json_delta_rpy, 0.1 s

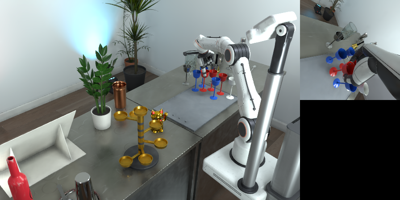R 710 -372 187, -19 -17 -97, 69 -72 -1, 29, tips 22 31 176, 22 101 178, 9 61 97, -14 58 87, -30 57 78. Base. Camera -532 1072 1115, 67 -52 -53, -61 -79 0

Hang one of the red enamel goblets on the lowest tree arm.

{"arm": {"position": {"x": -1.8, "y": 20.1, "z": 14.2}, "rotation": {"roll": 0.3, "pitch": -0.4, "yaw": 0.8}, "grip": 0.10, "middle": {"middle_x": 0.0, "middle_y": -0.3, "middle_z": -1.3}, "ring": {"ring_x": 0.0, "ring_y": 0.2, "ring_z": -1.1}}}
